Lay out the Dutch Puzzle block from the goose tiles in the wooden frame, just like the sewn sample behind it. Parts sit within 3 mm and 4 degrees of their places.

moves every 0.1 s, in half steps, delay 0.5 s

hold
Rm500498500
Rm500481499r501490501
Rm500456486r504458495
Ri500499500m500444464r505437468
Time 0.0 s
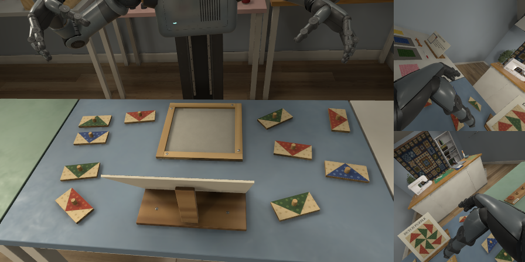C544 R417570414567546441428518433096t517487622i529606624m506607625r482607621e375612511 L572587413451546426415491551096t517513622i529394624m506393625r482393621e613604530

Rm500457457r504447448
Rm500480468r501475453
hold
Rm500498493
Ri500499501m500500495r500500497
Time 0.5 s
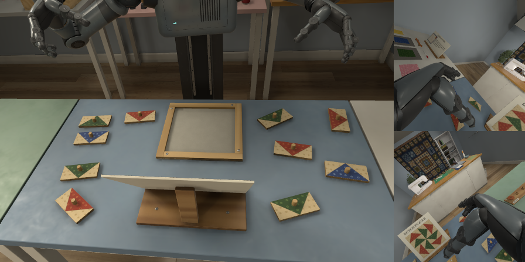C544 R417570414567546441428518433081t517487622i529606624m506564611r486565615e375612511 L572587413451546426415491551096t517513622i529394624m506393625r482393621e613604530

R500512488t500506502i499489502
R498532470502500502500t500511502i498483502
R495550452506502506500t500512501i499486500
R493564438508504510500t500512500i499491499
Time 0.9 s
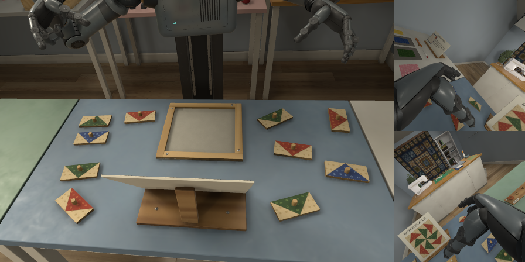C544 R417570414567546441428518433071t517487622i529605624m506543578r487540568e375612511 L572587413451546426415491551096t517513622i529394624m506393625r482393621e613604530

R493570430510504512500t500510500i499491500
R493572428512504514500t500512500i499488500
R495572428512504514500t500513500i499488500e494482458
R495574428512504514500t500511500i499488500e497486452
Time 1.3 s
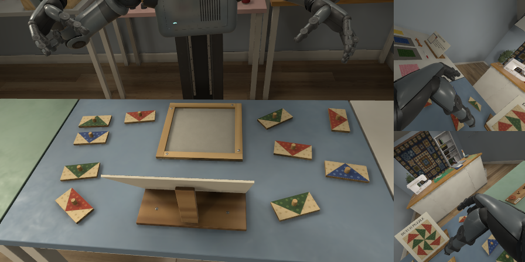C544 R416575410566547442428518433057t517495624i528592626m506544575r487540567e375612511 L572587413451546426415491551096t517513622i529394624m506393625r482393621e613604530

R495574426512504514500t500509500i500495500e499486448
R493572428512504514500t500507500i500495500e503488444
R495572428512504516500t500508500i500497500e509494440
R495572428512504516500t500501499i499493499e517502436
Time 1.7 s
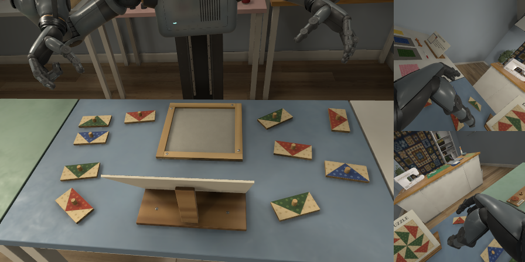C544 R415592393559559445424517437034t517510624i526577625m506544575r487540567e373608504 L572587413451546426415491551096t517513622i529394624m506393625r482393621e613604530

R495572426512504514500t501512498i499484496m500500497r500500498e523506436
R495574426512504514500t500502500i500499500m500500501r500501500e529508436
R497576428512504514500t500509499i499495499m500500499r500500499e535512436
R497576432512504514500t499497501i501509502m500500502r500500501e537512438
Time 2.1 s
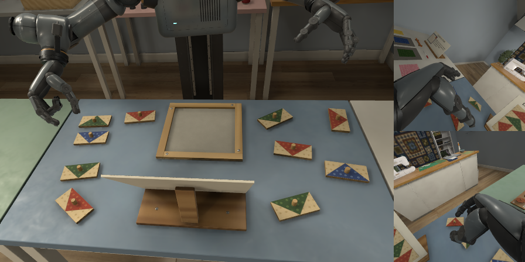C544 R413607379552569449422515440021t517519624i526571625m506544575r487540567e373606495 L572587413451546426415491551096t517513622i529394624m506393625r482393621e613605530

R497574442510504514500e535510448
R498572458510504512500m500500501e534510460
R500556476506502508500
R500534490502502504500
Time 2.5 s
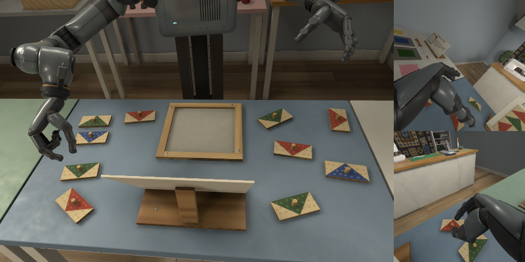C544 R412625361542579456418512444010t517527623i525563624m506544574r487541566e380607478 L572587413451546426415491551096t517513622i529394624m506393625r482393621e613604530

R500518498
R500512500
R500508500
hold
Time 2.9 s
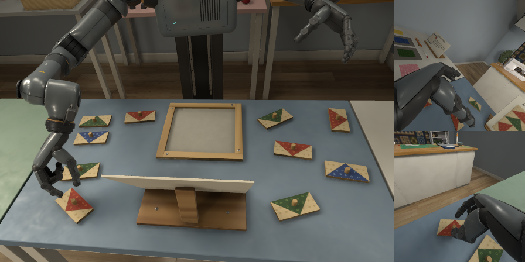C544 R411641352534586461416509446015t517525624i525568625m506544575r487540566e387610469 L572587412451546426415491551096t517513622i529394624m506393625r482393621e613604530

hold
R500502500t500502500
R500508498t500506500i499495500
R502516496
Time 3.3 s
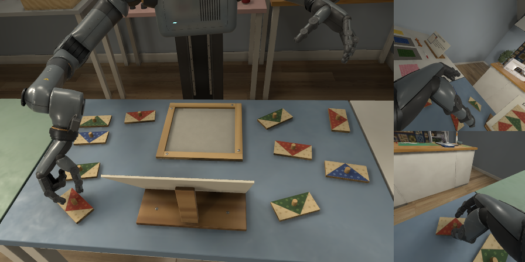C544 R411644351533586461416508447015t516524624i525568625m506544575r487540566e387610469 L572587413451546426415491551096t517513622i529394624m506393625r482393621e613604530

R502518496t500505500i499495500
R500516498t500505500i499495500
R500512500t500505500i499495500
R500506502t500505500i499495500
R500504502t500505500i499494500
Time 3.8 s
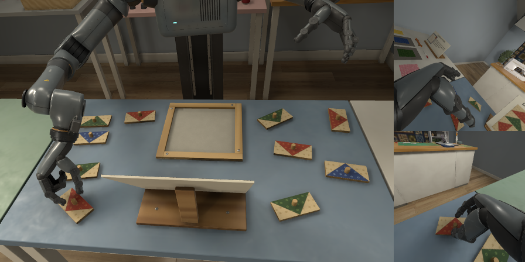C544 R411645351533586461416508447011t517527624i525566625m506544575r487540566e388611468 L572587413451546426415491551096t517513622i529394624m506393625r482393621e613604530

R498506500t500505500i500499500
R498508500t500506499
R500510500t500505498i499494498m500500499
Rt500506498i499491498m500500497r500500497
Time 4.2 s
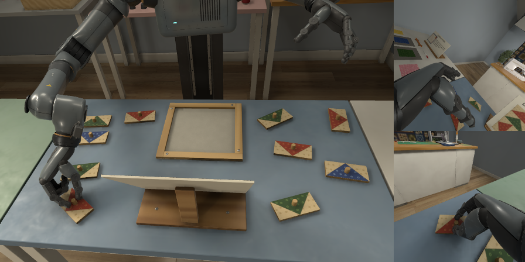C544 R411648350533586461416508446002t517533624i525560625m506544575r487540566e388612468 L572587413451546426415491551096t517513622i529394624m506393625r482393621e613604530

Rt500505498i499491497
Rm500500497r500500497
Rm500500497r500500497
R500504500m500500497
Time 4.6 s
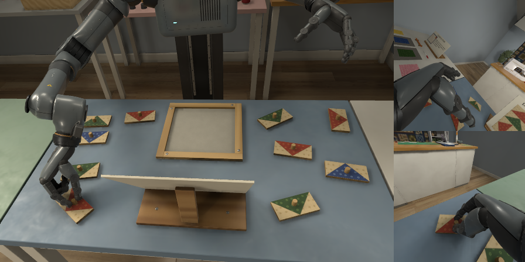C544 R411648351534586461416508446000t517535624i525560626m506544575r487540566e388612468 L572587413451546426415491551096t517513622i529394624m506393625r482393621e613604530

R502482500
R510454502500504500500m500500498r500501499
R540436506500516500500t501505499i499495499e498472476
R574442515500528500500e504458460
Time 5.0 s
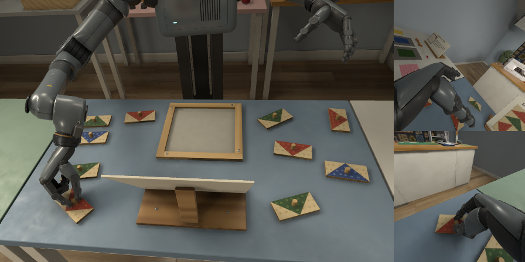C544 R411648351534586461416508447000t517535624i524558625m506544572r487540564e388612468 L572587413451546426415491551096t517513622i529394624m506393625r482393621e613604530

R594464527500534502500e511454454
R600484539500534500500e519458452
R595494555500534500500e524462454
R589496567502534500500e528462454
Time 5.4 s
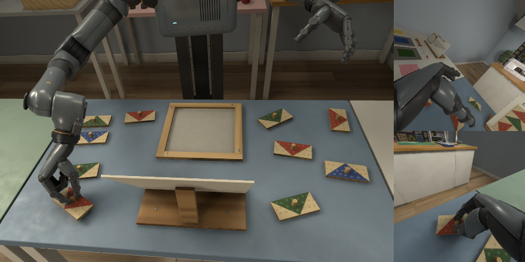C544 R412642351533586460414509449000t516535624i524558625m506544569r487541561e388608466 L571587412451546426415491551096t517513622i529394624m506393625r482393621e613604530

R585494573502534500500t502506499i499494498e534464454
R583494577502534500500e542464452
R581496579502536500500e547464451
R579496581502536498500e555462451
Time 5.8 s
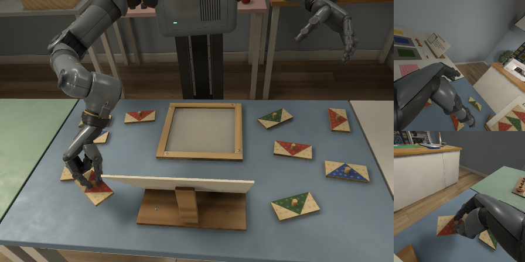C544 R430636356523586454406508468000t516535624i524558626m506544568r487541561e390601459 L572587413451546426415491551096t517513622i529394624m506393625r482393621e613604530

R579496581502534498500e567432445
R579498581502534500500e575410445
R575500581502536500500e585412453
R571506579502534500500e590438465
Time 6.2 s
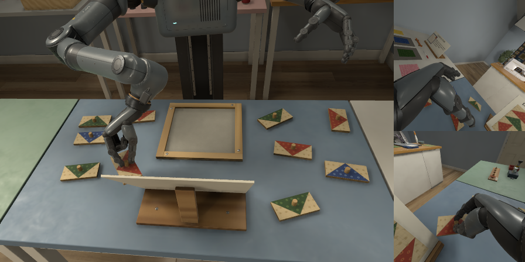C544 R449635374509586449400508497000t516535624i524558626m506544568r487541561e399592446 L572587413451546426415491551096t517513622i529394624m506393625r482393621e613604530

R561522567502530500500e578474477
R545536550502524500500e564494485
R524536528502514500500e540496492
R508528510e520496496
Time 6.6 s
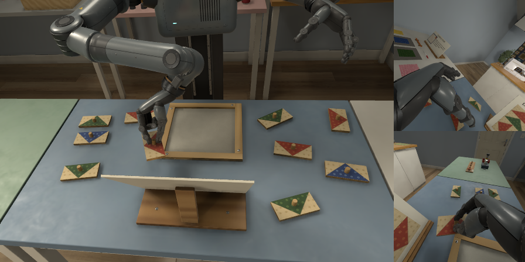C544 R465634391496585448403509523000t516535624i524558626m506544568r487541561e415576436 L572587413451546426415491551096t517513622i529394624m506393625r482393621e613604530

R502516500e508492498
R500512500t503505498e504494498
Re504492498
hold
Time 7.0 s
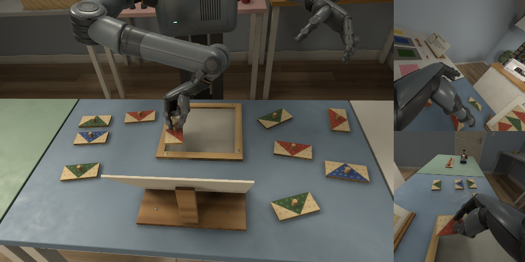C544 R476640404485585450409508541000t516535624i524558626m506544568r487541561e429572432 L572588413451546426415491551096t517513622i529394624m506393625r482393621e613605530

Re504490500
hold
R500500500
hold
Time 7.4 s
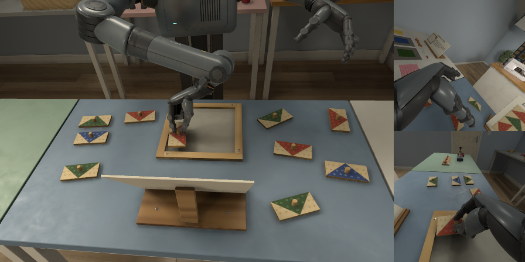C544 R477643405485586451410508542000t516535624i524558626m506544568r487541561e431571432 L572587413451546426415491551096t517513622i529394624m506393625r482393621e613604530

R500502500500502498500
R498506500498508498500
R496512498498512500500e508500500
R496516498498508500500e510492500
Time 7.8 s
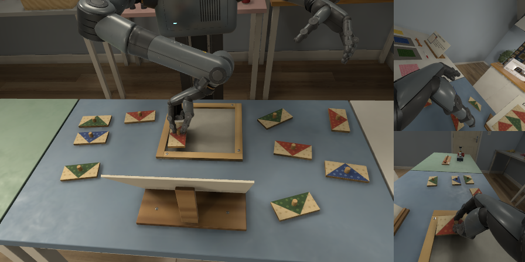C544 R477643404485586451410508542000t517535624i524558626m506544568r487541561e431570432 L572587413451546426415491551096t517513622i529394624m506393625r482393621e613605530

R498516498e506494500
R494510498e502494500
R490504494e502488500
R492502494e504486500
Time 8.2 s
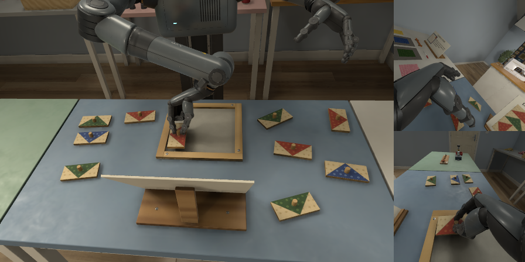C544 R477644404484585451412510546000t517535624i524558626m506544568r487541561e431570432 L572587413451546426415491551096t517513622i529394624m506393625r482393621e613605530

R496504498e506488500
R500502500e508488500
Re510488500
R500502500
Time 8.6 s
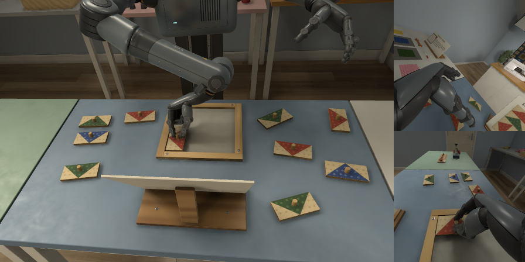C544 R475647403482585450413510548000t517535624i524558626m506544568r487541561e433568432 L572587413451546426415491551096t517513622i529394624m506393625r482393621e613604530

hold
R500502500
hold
Rt501504499i500496498
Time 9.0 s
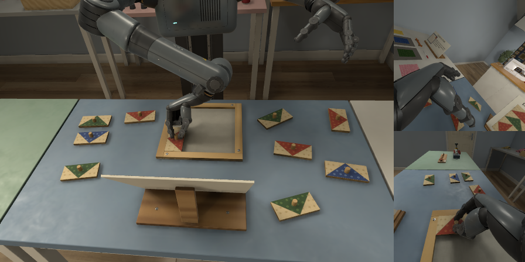C544 R475648403483585450413510548000t517535624i524558626m506544568r487541561e434565432 L572587413451546426415491551096t517513622i529394624m506393625r482393621e613605530

Rt500501500i500499500
R500500500t500499500i500501500
Rt500498500i500501500
R500496500t500498500i500502500
R496472504502504500500t500497500i500502500e498466504
R488448510502508500500t500495500i500506500m500500501r500500501e492442508
R468442530502516500500t500491500i501509500m500500504r500499503e478436512
R443452555504526500500t500493500i501507500m500500505r500499504e452448517
R427472569506532498500t500496500m500500505r500499504e434468519
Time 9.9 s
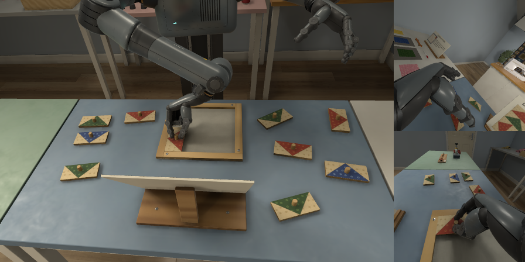C544 R475647403483585450413510548002t517533624i525560626m506544568r487541561e434565432 L572587413451546426415491551096t517513622i529394624m506393625r482393621e613605530

R421490573506532498500i500501499r500500503e426490519
R421498573506532500500i500500499e420494523
R421504573506532500500m500500501
R431518567506530498500
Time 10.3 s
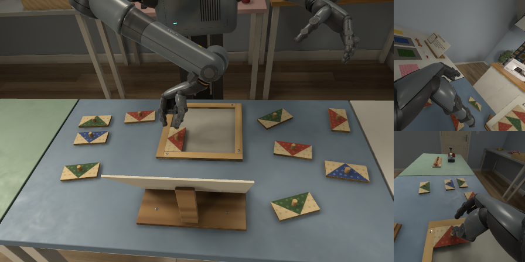C544 R468636410477586454419509558014t517525624i525568626m506544572r487540563e429553434 L572587413451546426415491551096t517513622i529394624m506393625r482393621e613605530

R443530555506526498500
R466532530504516500500
R488528510
R500520500502502500500
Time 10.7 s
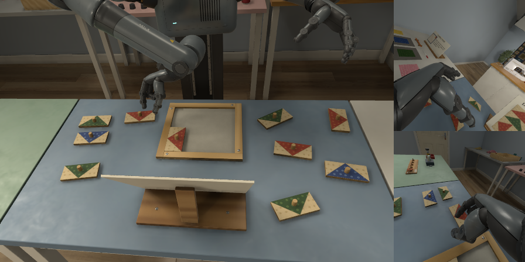C544 R453635424470588462433508573015t517524624i525568625m506544574r487540566e417550438 L572587413451546426415491551096t517513622i529394624m506393625r482393621e613605530

R502512500
R500506500500502500500
hold
hold
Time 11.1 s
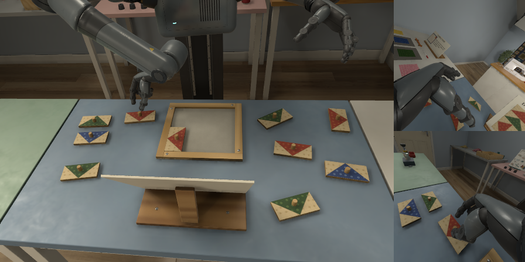C544 R443641434466589470444507583015t517524624i525568625m506544575r487540566e405553442 L571587413451546426415491551096t517513622i529394624m506393625r482393621e613605530

R500500500
hold
hold
R500510500t500503500i500498500
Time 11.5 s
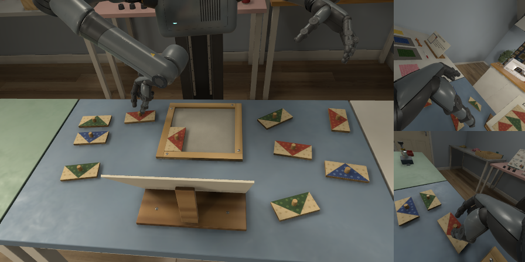C544 R443643434466589471446507584015t517524624i525568625m506544575r487540566e406555441 L572587413451546426415491551096t517513622i529394624m506393625r482393621e613605530

R500518500t500506500i500496500
R500520500
R500518498t500505500i500496500
R500512498t500505500i500496500
R500506500t500504500i500496500
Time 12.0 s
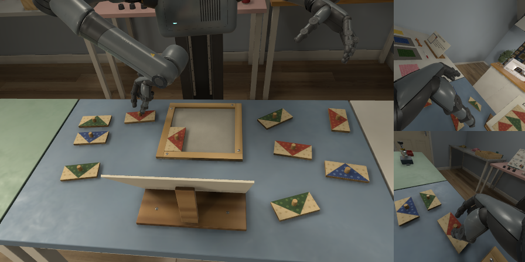C544 R443644434466589471446507584015t517524624i525568625m506544575r487540566e406555441 L572587413451546426415491551096t517513622i529394624m506393625r482393621e613605530

Rt500505500i500496500
R500502502t500505500i500496500
R500504500t500505500i500496500
R500506500t500502499i500499499
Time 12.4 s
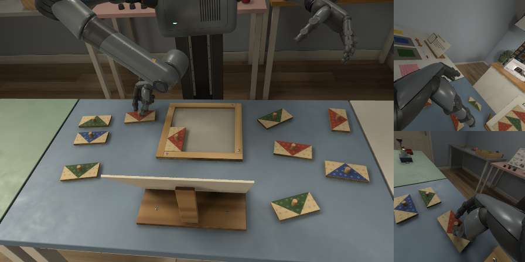C544 R443647434465589471446506584008t517530624i525564625m506544575r487540566e407557440 L572587413451546426415491551096t517513622i529394624m506393625r482393621e613605530

Rt500504498i500496498m500500498r500500498
Rm500500497r500500497
Rt499505499i499494499
Rm500500497r500500497
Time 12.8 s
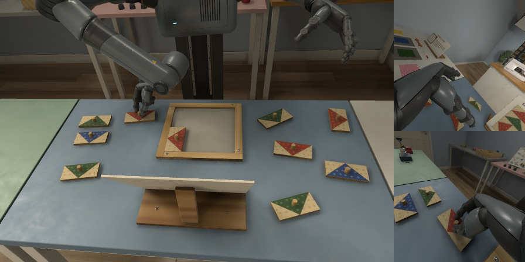C544 R443648434465589471446507584000t517535624i525560625m506544575r487540566e407558440 L572587413451546426415491551096t517513622i529394624m506393625r482393621e613605530

R500500500
R500478498500496500500m500500497r500501498
R502456494500492500500
R506454490500480500500i500496499m500500498
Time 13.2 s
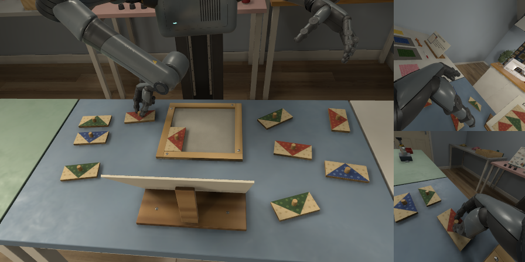C544 R443649434466589470446507584000t518536623i525560624m506544573r487540564e407558440 L572587413451546426415491551096t517513622i529394624m506393625r482393621e613605530

R510466486500468502500t502505499
R514476480500464502500
R514482476500462500500
R514488474500462500500
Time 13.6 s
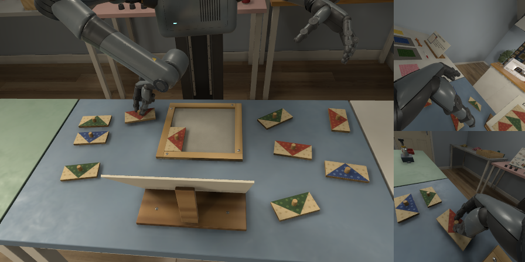C544 R443645433466589469444507582000t516536624i525559625m506544570r487541562e407557441 L572587412451546426415491551096t517513622i529394624m506393625r482393621e613605530

R516490474500462500500
R516494474500462500500e514480500
R516496472500462500500
R518496470500460500500
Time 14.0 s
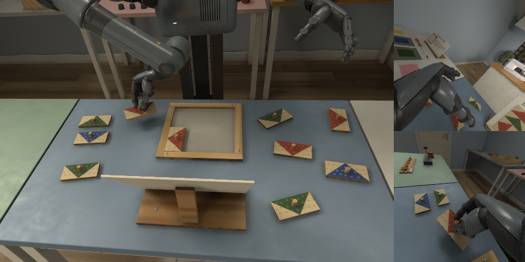C544 R446638430474589463426507567000t516536624i525559625m506544568r487541561e408551441 L572587413451546426415491551096t517513622i529394624m506393625r482393621e613605530

R516496470498462500500
R516498472498462500500
R516500472500462500500
R516498472500462500500
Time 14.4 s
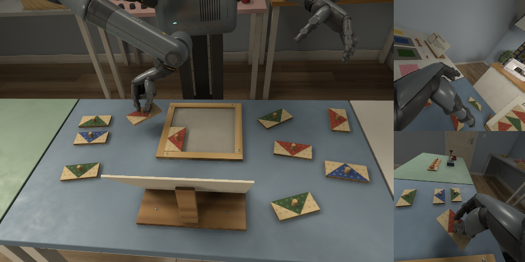C544 R449637423486589457410507543000t516536624i525559625m506544568r487541561e410548442 L572587413451546426415491551096t517513622i529394624m506393625r482393621e613604530

R516498470500462500500
R516498470500462500500
R516498472500462500500
R518498472500462500500
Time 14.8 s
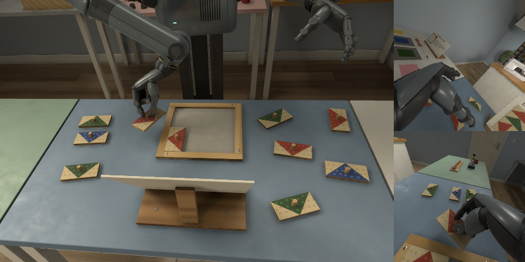C544 R454636416501589455401507512000t516536624i525559625m506544568r487541561e411544442 L572587413451546426415491551096t517513622i529394624m506393625r482393621e613604530

R520498474498462500500
R522498476498462500500
R524498478500462498500
R528498482500460498500
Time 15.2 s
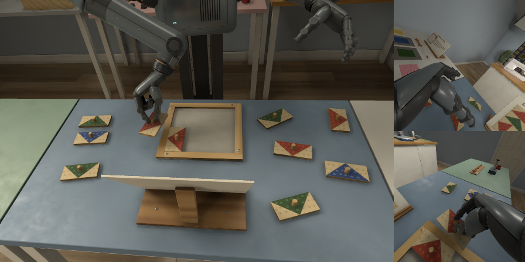C544 R458636409513589457402506483000t516536624i525559625m506544568r487541561e409542444 L572587413451546426415491551096t517513622i529394624m506393625r482393621e613604530

R530498488500460500500e494488510
R530496500500462500500
R530496510500462500500
R526496518500462500500
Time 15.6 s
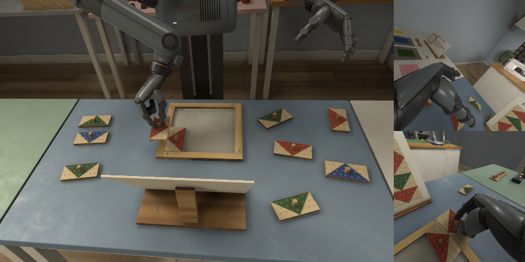C544 R463636404525589463411507455000t516536624i525559625m506544568r487541561e406541447 L572587413451546426415491551096t517513622i529394624m506393625r482393621e613604530

R520498522500462500500
R516498526500462500500
R514498530500462498500
R512498530500462498500
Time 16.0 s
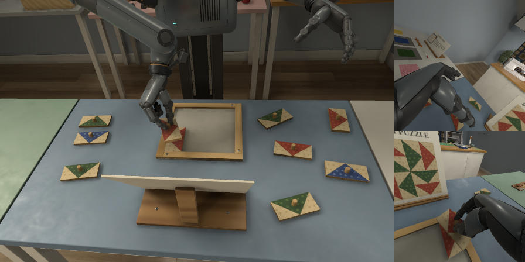C544 R470635404535589472428507431000t516536624i525559625m506544568r487541561e404539449 L572587413451546426415491551096t517513622i529394624m506393625r482393621e613605530

R512498530500462500500
R512498530500462500500e484490522
R512498530500462500500
R512500530500462500500
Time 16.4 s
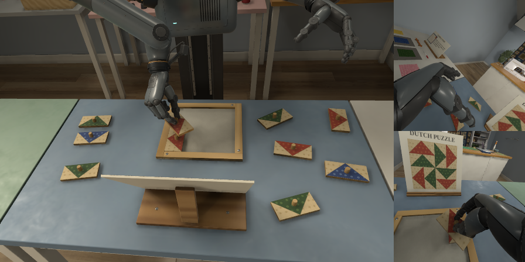C544 R475635410542589483451507413000t516536624i525559625m506544568r487541561e399538453 L572587413451546426415491551096t517513622i529394624m506393625r482393621e613605530

R510500530500462500500
R510502530502462500500
R512506530502462500500
R512510528500462500500
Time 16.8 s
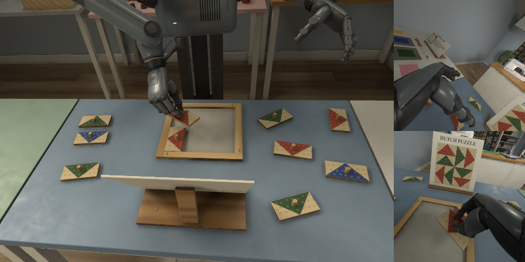C544 R478635417545589496478507403000t516536624i525559625m506544568r487541561e395536458 L572587413451546426415491551096t517513622i529394624m506393625r482393621e613605530

R512512528500462500500e516484496
R512520524500464500500e522488488
R510526518500470500500e520500482
R504528512502482500500e508512482
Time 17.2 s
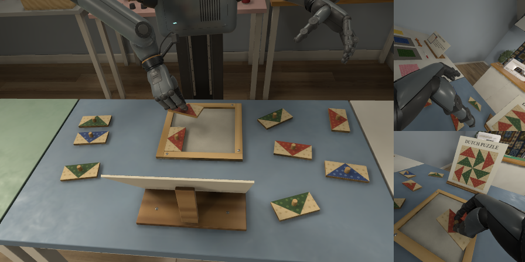C544 R480635424544589509507507400000t516536624i525559625m506544568r487541561e393534461 L572587413451546426415491551096t517513622i529394624m506393625r482393621e613605530

R500524504e498522486
R500518500e494520490
R500512500e494516494
R500506500e494510498
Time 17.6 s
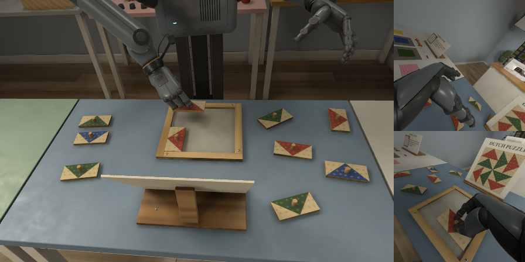C544 R483639429540590519530507405000t516536624i525559625m506544568r487541561e395532460 L572587413451546426415491551096t517513622i529394624m506393625r482393621e613605530

hold
hold
hold
R496504502504504498500
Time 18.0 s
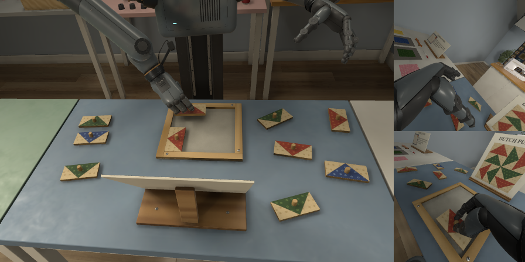C544 R483644430539589522535508407000t516536624i525559625m506544568r487541561e396537456 L572587413451546426415491551096t517513622i529394624m506393625r482393621e613605530

R492510504506508498500
R494516502504508500500
R498516502
R496510506
R494504510e484512508
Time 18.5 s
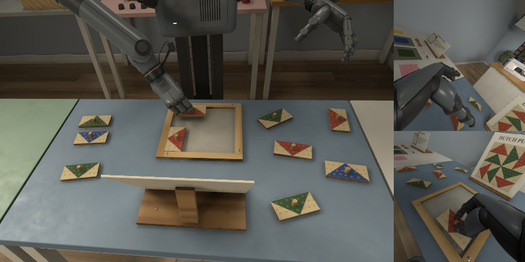C544 R483644430539589522535508407000t516536624i525559625m506544568r487541561e395538456 L572587413451546426415491551096t517513622i529394624m506393625r482393621e613605530

R494504510e484514508
Re488512504
R498506500t502503499
R500506498
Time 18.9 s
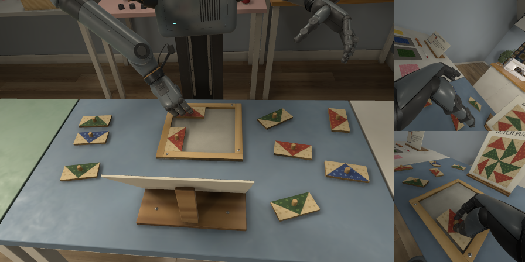C544 R482647431541589523531510405000t516536624i525559625m506544568r487541561e393541456 L572587413451546426415491551096t517513622i529394624m506393625r482393621e613605530

hold
hold
Lm500501500
Lm500515500r501508501
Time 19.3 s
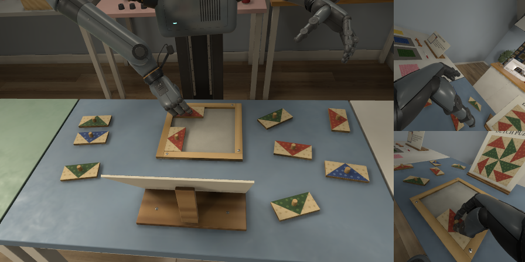C544 R481648432541588523531510405000t517537624i525560625m506544568r487541561e391543457 L572587413451546426415491551096t517513622i529394624m506393625r482393621e613604530

Lm500547486r503537497
Li500501500m500555466r505562472
Lm500543454r504556453
Lm500519464r502529451
Lm500506482
